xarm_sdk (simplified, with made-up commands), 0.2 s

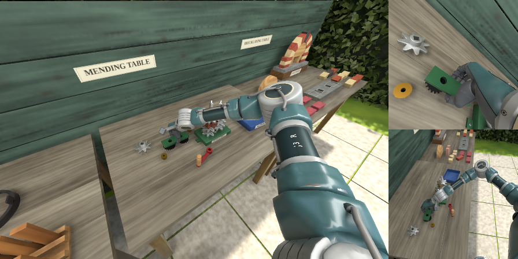R 648 -141 33, 1 0 -100, 98 20 0, 43, tips 15 18 124, 21 76 125, 4 76 125, -12 75 121, -28 71 109. Base. Head -23 42. Camera 131 -35 576, 68 -28 -68, -39 -92 0
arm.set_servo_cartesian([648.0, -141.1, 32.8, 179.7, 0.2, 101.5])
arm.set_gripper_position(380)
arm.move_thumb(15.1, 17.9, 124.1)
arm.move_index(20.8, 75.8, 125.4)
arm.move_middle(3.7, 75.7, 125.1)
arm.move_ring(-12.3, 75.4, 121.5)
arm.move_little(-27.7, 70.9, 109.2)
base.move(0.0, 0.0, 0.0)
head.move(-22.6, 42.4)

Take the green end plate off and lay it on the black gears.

arm.set_servo_cartesian([646.9, -141.3, 30.6, 179.9, 0.3, 101.5])
arm.set_gripper_position(398)
arm.move_thumb(15.1, 16.9, 124.2)
arm.move_index(20.8, 77.8, 125.4)
arm.move_middle(3.7, 77.7, 125.1)
arm.move_ring(-12.3, 77.4, 121.5)
arm.move_little(-27.7, 73.9, 109.2)
base.move(-0.1, 0.2, 0.0)
